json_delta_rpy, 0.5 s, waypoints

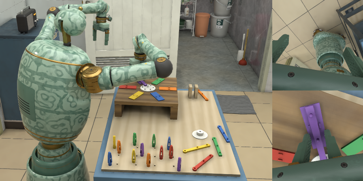R 465 -180 121, 0 0 -100, 95 -30 0, 28. L 529 259 216, -10 0 -99, 0 -100 0, 110. Base. Camera -664 -1370 864, 61 66 -44, 74 -68 1

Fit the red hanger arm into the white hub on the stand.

{"right": {"position": {"x": -5.0, "y": -11.6, "z": 31.2}, "rotation": {"roll": -0.1, "pitch": 0.0, "yaw": -1.5}}, "left": {"position": {"x": -0.1, "y": 0.1, "z": 0.2}}, "base": {"forward": 0.1, "left": -0.1, "turn_left": 0.0}}
